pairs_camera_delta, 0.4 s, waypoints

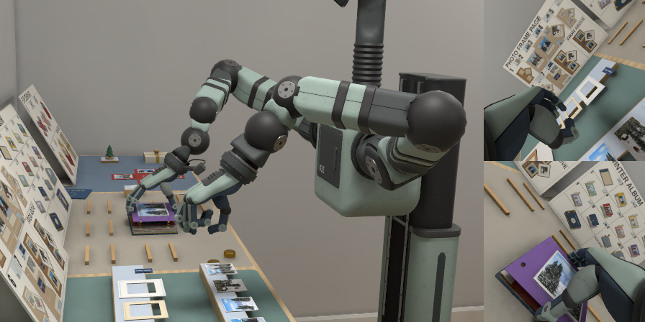R -214 124 1582, -6 98 18, -97 -2 -26, 81, tips 13 -14 101, 17 94 101, 3 93 103, -10 94 100. L -65 123 1092, -4 98 20, 97 0 22, 9, tips 15 -24 91, 15 -55 92, 5 -37 62, -8 -34 55. Base. Camera 469, 3 -98 -19

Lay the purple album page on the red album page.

R: position x=+0 y=+9 z=+2 grip=-1 thumb thumb_x=-2 thumb_y=+13 thumb_z=+3 index index_x=+0 index_y=-10 index_z=+4 middle middle_x=+1 middle_y=-5 middle_z=+1 ring ring_x=+0 ring_y=-4 ring_z=+1 | L: grip=-1 thumb thumb_x=+0 thumb_y=+0 thumb_z=+0 index index_x=+0 index_y=+0 index_z=+0 middle middle_x=+0 middle_y=+0 middle_z=+0 ring ring_x=+0 ring_y=+0 ring_z=+0 | base forward=+0 left=+0 turn_left=+0.0
